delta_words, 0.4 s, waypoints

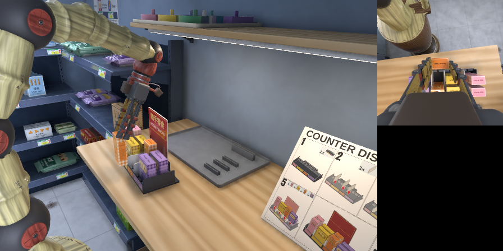R -225 378 835, -36 91 -21, -52 -1 85, 48. Base. Camera 565, 1 39 92, 100 -2 0

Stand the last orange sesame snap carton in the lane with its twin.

R right 4 down 17 near 12 tipright 1 close 7
